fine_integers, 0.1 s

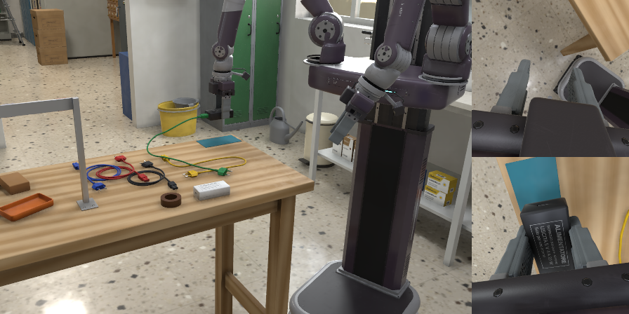R 204 -501 113, 1 0 -100, 36 93 0, 44. L 428 58 217, 20 -44 -88, -91 -41 0, 49. Base. Camera 1466 555 595, -73 -57 -37, -62 78 2
20367,-50110,11274,5666,30824,-28,4444,42812,5805,21745,23595,-15222,6057,4916,0,0,0

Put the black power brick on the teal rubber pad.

19227,-51036,7134,5653,30954,-107,3471,42816,5829,21730,23590,-15215,6057,4916,-5,3,5
